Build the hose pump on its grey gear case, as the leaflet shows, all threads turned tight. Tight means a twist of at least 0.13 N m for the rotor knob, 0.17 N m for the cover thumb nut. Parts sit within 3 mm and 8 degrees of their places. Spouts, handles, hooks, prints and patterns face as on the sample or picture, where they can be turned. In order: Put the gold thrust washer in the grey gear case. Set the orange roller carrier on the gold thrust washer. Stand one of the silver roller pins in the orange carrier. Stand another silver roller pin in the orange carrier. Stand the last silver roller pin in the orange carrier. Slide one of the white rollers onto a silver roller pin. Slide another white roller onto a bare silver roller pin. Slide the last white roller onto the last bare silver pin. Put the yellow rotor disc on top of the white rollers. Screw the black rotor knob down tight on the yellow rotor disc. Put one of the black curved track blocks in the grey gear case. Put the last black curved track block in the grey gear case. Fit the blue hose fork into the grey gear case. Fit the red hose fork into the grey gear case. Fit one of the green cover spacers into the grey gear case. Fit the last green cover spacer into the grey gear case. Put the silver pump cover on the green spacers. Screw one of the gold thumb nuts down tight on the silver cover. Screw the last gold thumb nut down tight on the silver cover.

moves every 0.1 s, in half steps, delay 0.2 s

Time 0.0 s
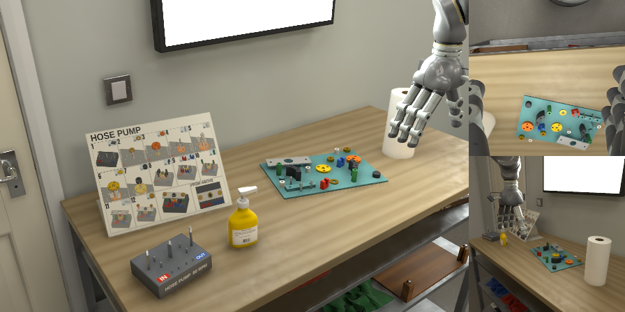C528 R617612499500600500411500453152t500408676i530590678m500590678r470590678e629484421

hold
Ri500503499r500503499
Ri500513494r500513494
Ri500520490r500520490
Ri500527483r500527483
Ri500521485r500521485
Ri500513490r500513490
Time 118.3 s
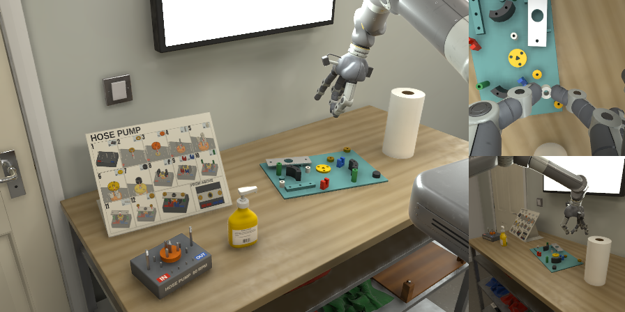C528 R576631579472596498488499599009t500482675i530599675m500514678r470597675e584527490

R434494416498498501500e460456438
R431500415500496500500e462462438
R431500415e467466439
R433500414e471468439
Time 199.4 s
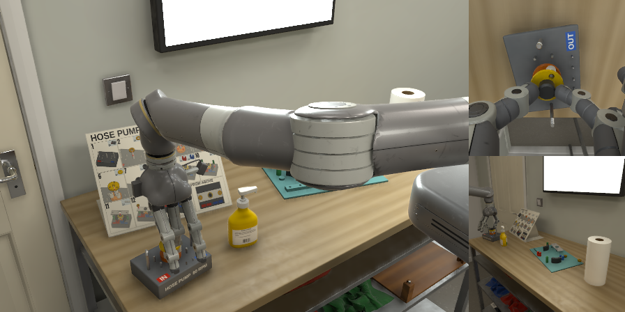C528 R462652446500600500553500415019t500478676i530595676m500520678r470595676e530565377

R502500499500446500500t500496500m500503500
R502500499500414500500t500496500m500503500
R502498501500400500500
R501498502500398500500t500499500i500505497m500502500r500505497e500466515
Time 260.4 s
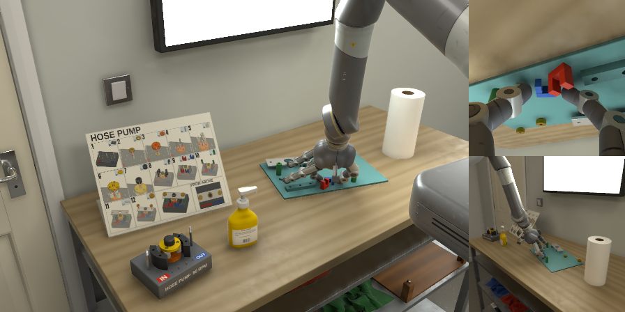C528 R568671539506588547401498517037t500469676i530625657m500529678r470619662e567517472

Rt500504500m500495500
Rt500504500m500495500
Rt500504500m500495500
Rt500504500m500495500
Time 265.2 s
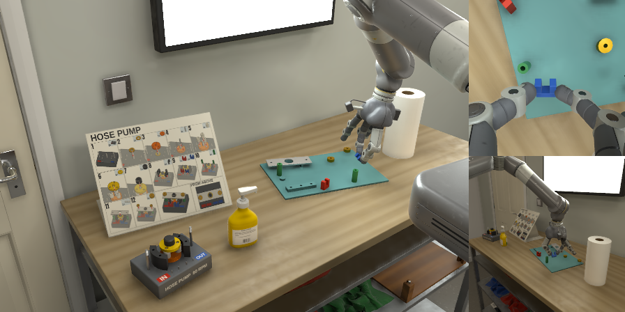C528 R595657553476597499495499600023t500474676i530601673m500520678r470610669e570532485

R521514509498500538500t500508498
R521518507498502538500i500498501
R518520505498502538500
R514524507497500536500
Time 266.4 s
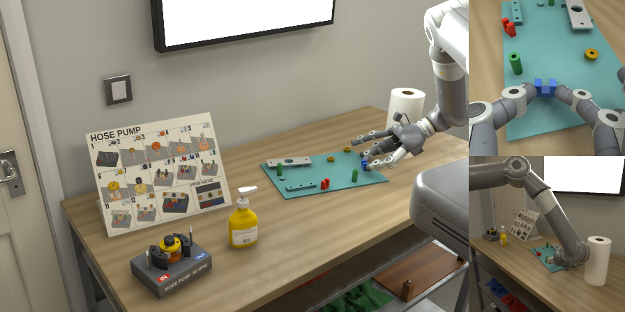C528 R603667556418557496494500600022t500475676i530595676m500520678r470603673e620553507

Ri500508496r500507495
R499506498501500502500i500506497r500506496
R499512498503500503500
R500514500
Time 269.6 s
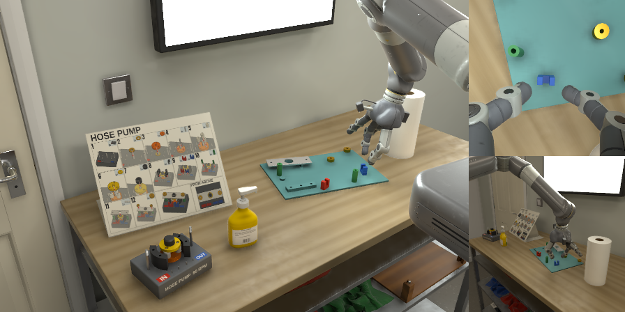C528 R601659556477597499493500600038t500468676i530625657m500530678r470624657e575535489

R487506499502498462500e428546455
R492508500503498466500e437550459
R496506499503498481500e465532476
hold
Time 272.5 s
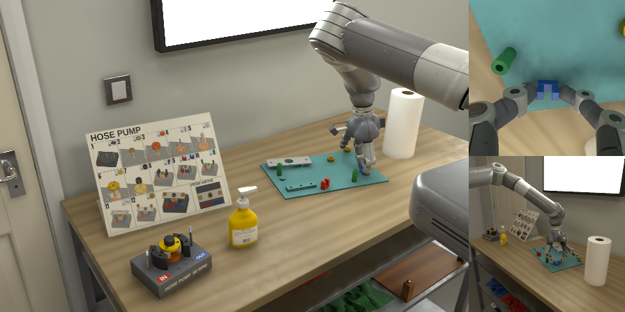C528 R598670556514599501493500600025t500476676i530625657m500524678r470624657e552552477

R500488500t500515494i500492506r500492506
R500468500500498500500t500516494i500492506m500475490r500492506
R500444500500494500500i500492506r500492505e498466486
R499428498500488500500i500492505r500492505e499454482
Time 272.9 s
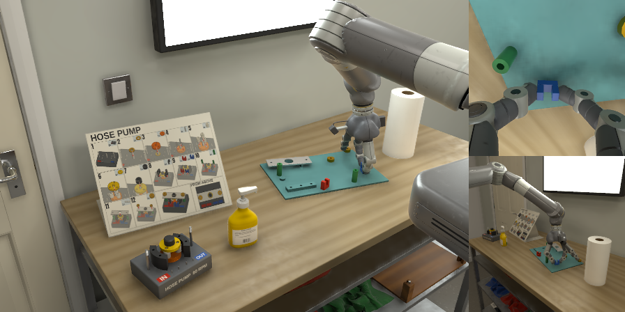C528 R598668556514599501493500600022t500478675i530616664m500522677r470615665e552551477

R497414497500482500500i500492505r500492505e504438478
R497400495498476501500i500493504r500492505e507428471
R488398487498474499500i500492504r500492505
R477402477499474498500r500493504
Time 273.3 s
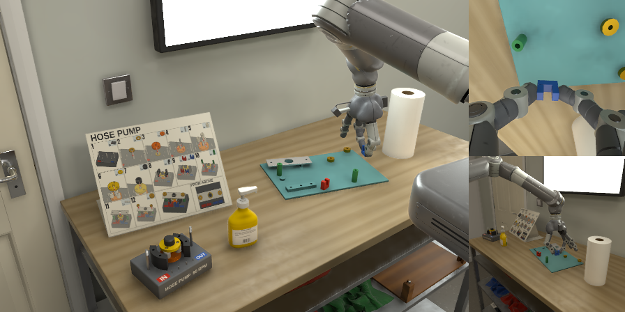C528 R597651555513599503482499598022t500478675i530606671m500522677r470605671e552540473

R461412465500472500500i500494503
R452422451498470501500i500494502
R441442441498470499500e489448422
R430460434498470499500e486458417
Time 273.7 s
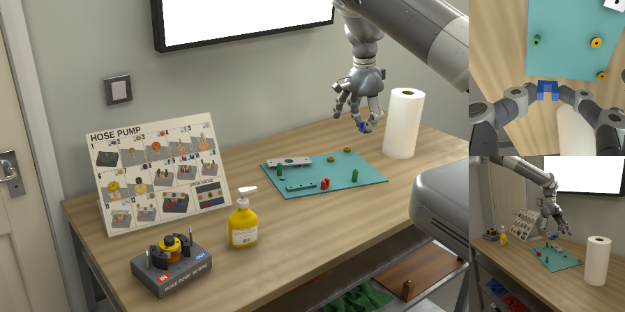C528 R591630549512599506461499592022t500478675i530598675m500522677r470597676e553523462

R422478428498470499500e488462418
R424490427499468498500e493466421
R426498427499468498500e496472424
R424500425498468501500e501474427
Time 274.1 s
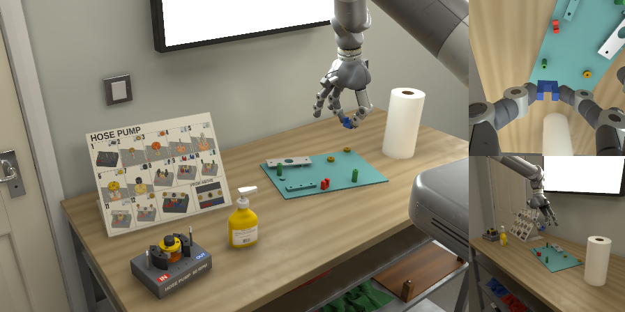C528 R575622535511599509441500580022t500478675i530594676m500522677r470597676e551512444

R422500426498466501500e504476431
R424500427498464501500e507478434
R424500427500466500500
R424500425500466500500
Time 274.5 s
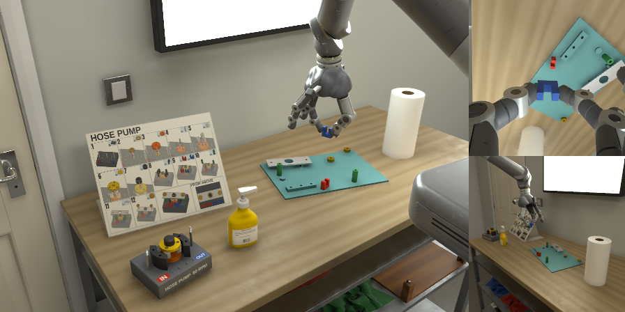C528 R558622519509599511422500562022t500478675i530594676m500522677r470597676e550506427

R424500425498466501500
R424500427498464501500e511488449
R424500427500464500500
R422500426500466500500
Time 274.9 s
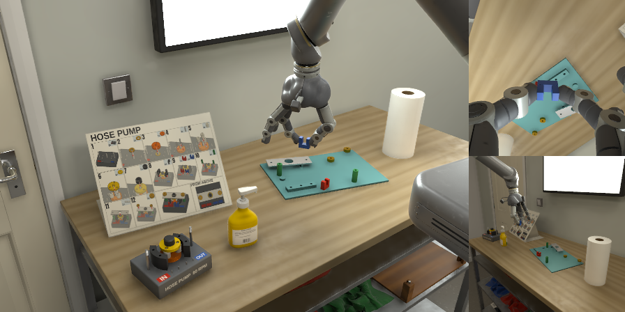C528 R543622505506599513410500543022t500478675i530594676m500522677r470597676e553501413

R424500427498466501500
R425500429498466501500e509498464
R424500427500466500500e507502463
R424500425500466500500e506502467
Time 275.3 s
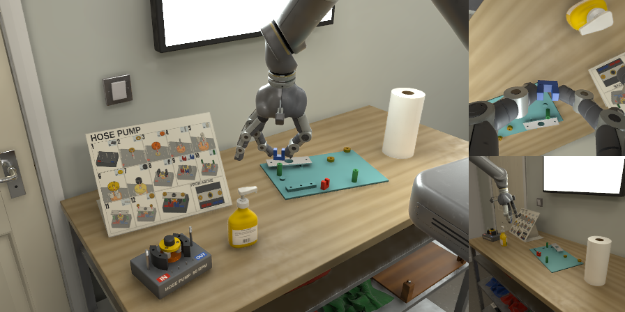C528 R523622487502599514401500513022t500478675i530594676m500522677r470597676e556499403

R424500427498466501500e505502472
R425500429498466501500e501504475
R424502427499468502500e500506475
R424504425501468502500
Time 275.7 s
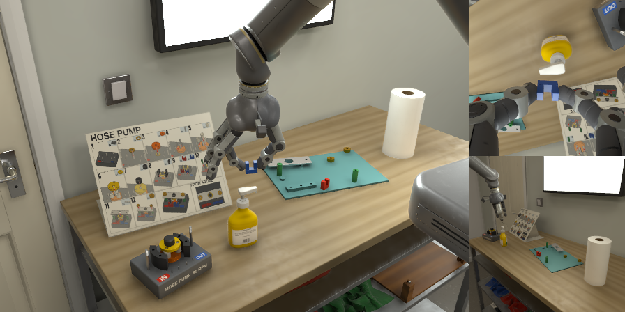C528 R508622473499599514400500490022t500478675i530594676m500522677r470597676e556500396

R426512427500468500500
R427522431500470500500
R431538436498470501500
R438556440499472502500e468538488
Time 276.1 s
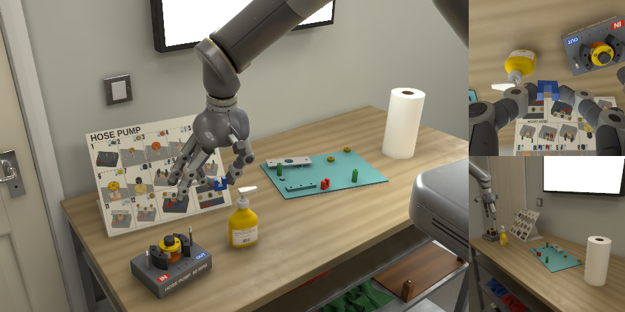C528 R489624455495599513407501463022t500478675i530594676m500522677r470597676e555502390

R452574453499474502500
R464588466501474502500
R478588481501476502500
R489580491501480502500
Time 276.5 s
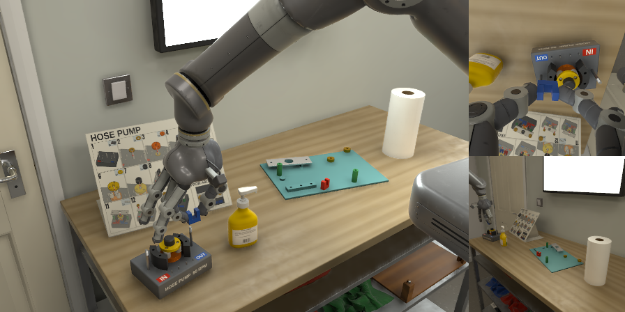C528 R476638444493599512417501444022t500478675i530594676m500522677r470597676e548511388

R497566497499486502500e476530513
R501552502499490502500
R501532502501492502500
R501512502
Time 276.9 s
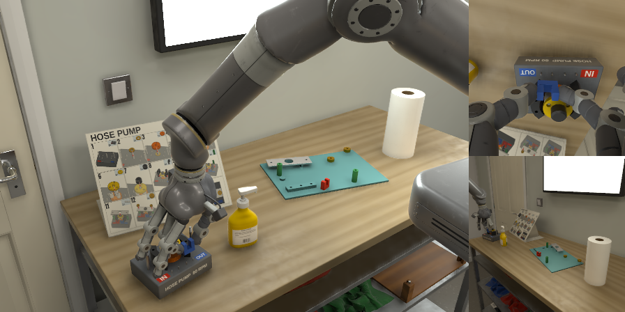C528 R473654441491599511425500434022t500478675i530594676m500522677r470597676e541520391

hold
hold
hold
hold
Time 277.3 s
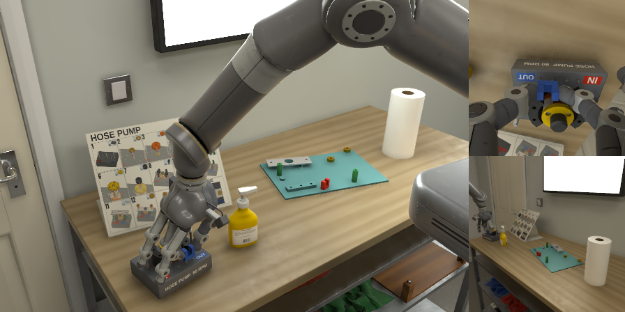C528 R473657441490599511427500432022t500478675i530594676m500522677r470597676e539522392

hold
R502498499
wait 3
R502502501498500501500
R505504503496500499500
R505506503
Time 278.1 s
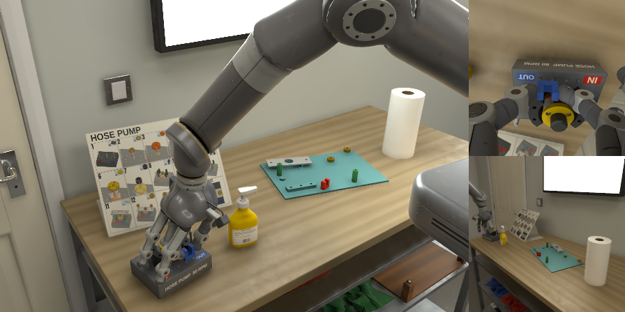C528 R473657441490599511427500432022t500478675i530594676m500522677r470597676e539521392

R501508502
R500512500
R500512500
R500510500
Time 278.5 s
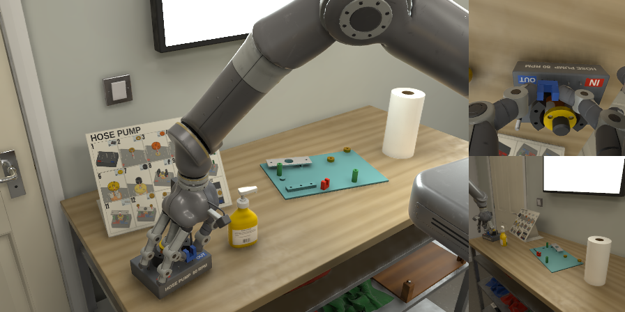C528 R474658442490599509427499432022t500478675i530594676m500522677r470597676e539521394

R502512499
R502512499
R502514499
R502512499
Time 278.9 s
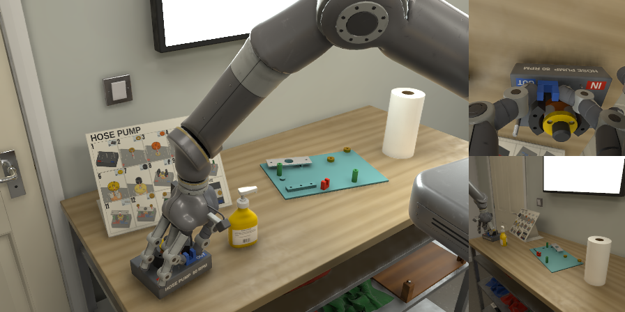C528 R474661442490599509427499432022t500478675i530594676m500522677r470597676e538523395

hold
R500500500
hold
hold
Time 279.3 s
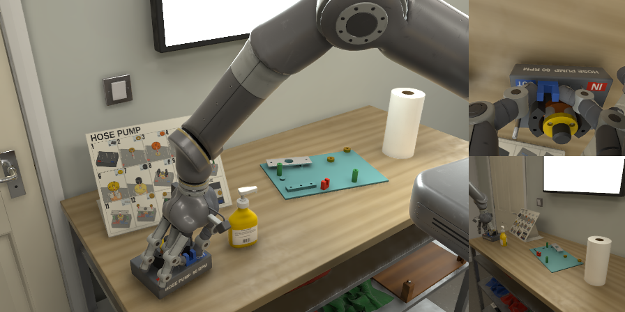C528 R474661442490599509427499432021t500478675i530594676m500522677r470597676e538523395

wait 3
Rt500508497m500485495
R502500501t500501500m500498500
Rt500499500m500501500
Rt500497500m500502500
Rt500496500m500503500
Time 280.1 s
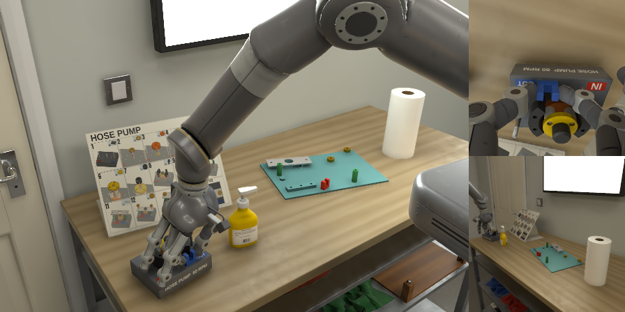C528 R474661442490599509427499432023t500477675i530594676m500523678r470597676e538523395

R500500500
R500492500t500497500i500504498r500504498
R500482500t500497500i500511495r500510494
R500476500i500519490r500516490
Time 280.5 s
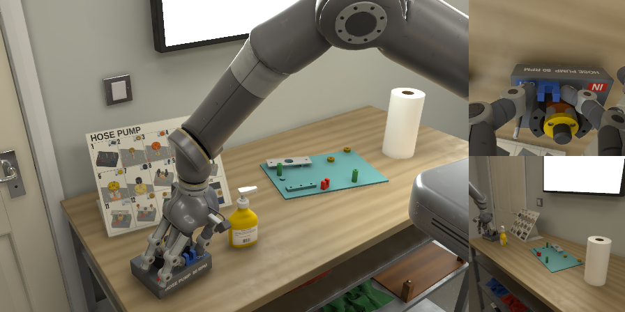C528 R474661442490599509427499432030t500474675i530594676m500527678r470597676e538523395

R500474500t500498500i500517490m500501500r500516490
R500484500i500515490r500515489
R500494500i500512491r500512491
Ri500509493
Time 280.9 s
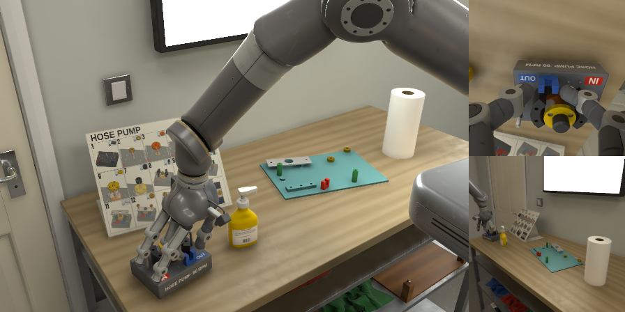C528 R474656442490599509427499432033t500471675i530611667m500527678r470612667e540520395

Rr500504496
R504498501t500503501i500503498m500496500r500501498
R518484504
R535472505t500504500m500495500
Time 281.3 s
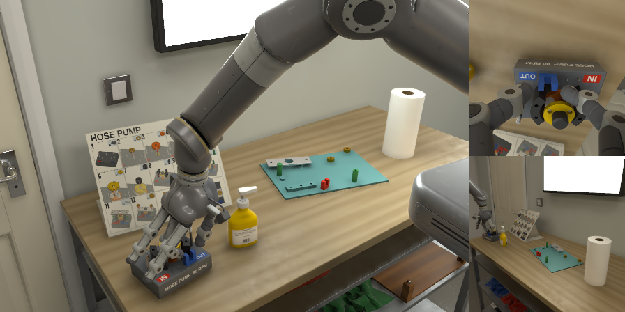C528 R474656442490599509427499432035t500470675i530623658m500528678r470624658e540520394

R561472510t500505500m500495500
R585480516499500498500t500501500m500499500e534450511
R596490519t500505499i500500499m500493498r500504496e536452517
R600496518497500497500t500503500i500502498m500498500r500505495e536454526
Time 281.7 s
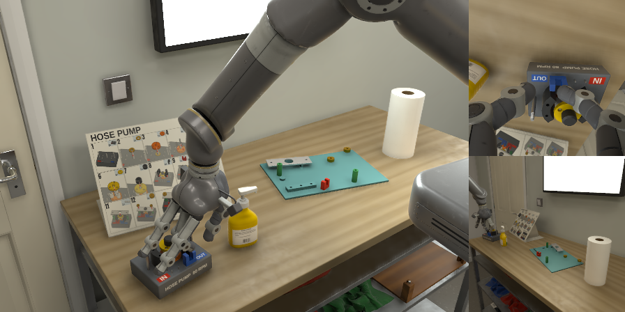C528 R482651443490599509427499432025t500474676i530623658m500523678r470619662e545512395

R603500520t500505499i500501499m500492498r500504496e536458532
R603500520t500501500i500504496m500501501r500506495e534460534
R602502518499498496500t500505499i500502498m500493498r500505496e533464539
R603502520497498497500t500499500i500505496m500503501r500505496e532468543
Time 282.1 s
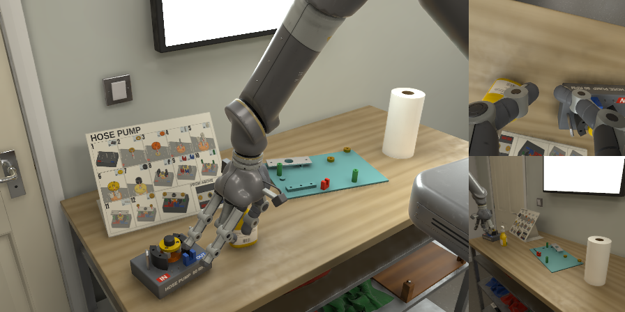C528 R504650447491599507427499431017t500478675i530621660m500518677r470619662e553502401

R600504527497500497500t500499501i500503497r500503497e532472549
R598504532499500496500i500504496
R594504543499500496500i500502498r500503497
R589504553497500497500
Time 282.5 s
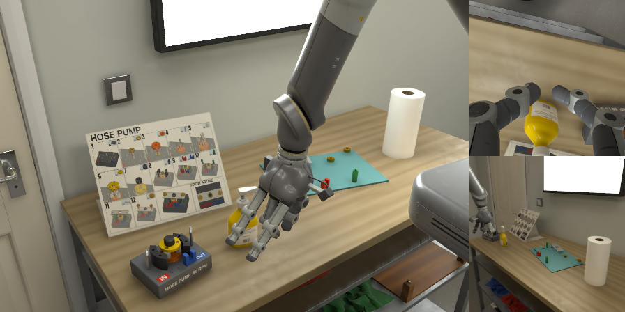C528 R526650451492600506428499431015t500479675i530623659m500518677r470623659e561494411

R578504566497500497500
R567504577497498497500e515500562
R555502587497498497500e505508557
R542504594499500496500e501514558
